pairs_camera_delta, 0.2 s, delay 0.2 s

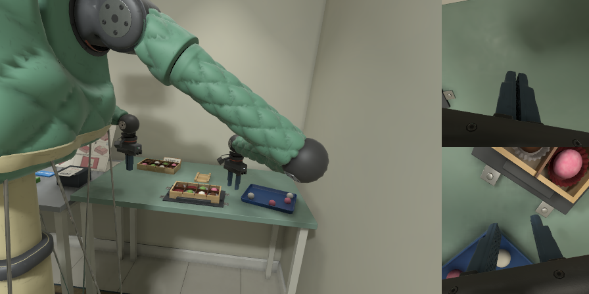R 59 185 1151, -9 96 25, -65 -25 71, 38. L -431 97 1128, -9 96 25, -90 -19 40, 2. Base. Camera 541, 9 -96 -26

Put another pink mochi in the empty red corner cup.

R: position x=+102 y=+22 z=-17 rotation rx=+0.0 ry=+0.1 rz=-0.1 | L: position x=+0 y=+0 z=+0 grip=+4 | base forward=+0 left=+0 turn_left=+0.0
